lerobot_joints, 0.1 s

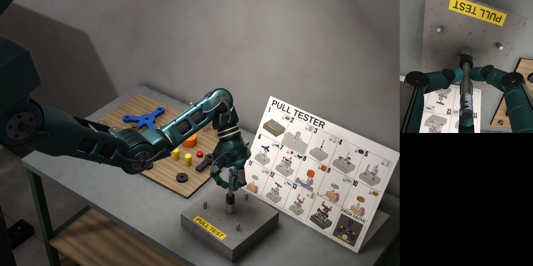R joints 23 43 62 -41 -105 -96, 526 -268 165, 1 1 -100, 48 88 1, 10, tips 0 -14 150, 12 7 151, -10 6 151. Torso joints 832. Base. Camera -562 -813 1271, 68 40 -61, 50 -87 -1
{"j1.pos": 23.5, "j2.pos": 43.1, "j3.pos": 62.2, "j4.pos": -41.0, "j5.pos": -104.6, "j6.pos": -96.0, "grip.pos": 7, "thumb_x.pos": 0.0, "thumb_y.pos": -13.9, "thumb_z.pos": 150.2, "index_x.pos": 12.0, "index_y.pos": 6.9, "index_z.pos": 150.8, "middle_x.pos": -10.2, "middle_y.pos": 5.9, "middle_z.pos": 151.1, "t1.pos": 832.2, "forward.pos": 0.0, "left.pos": 0.0, "turn_left.pos": 0.0}

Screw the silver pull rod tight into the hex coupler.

{"j1.pos": 24.2, "j2.pos": 36.1, "j3.pos": 75.7, "j4.pos": -34.9, "j5.pos": -91.5, "j6.pos": -123.2, "grip.pos": 4, "thumb_x.pos": 0.0, "thumb_y.pos": -13.2, "thumb_z.pos": 149.8, "index_x.pos": 10.4, "index_y.pos": 5.7, "index_z.pos": 150.4, "middle_x.pos": -9.0, "middle_y.pos": 4.9, "middle_z.pos": 150.9, "t1.pos": 832.3, "forward.pos": 0.0, "left.pos": 0.0, "turn_left.pos": 0.0}
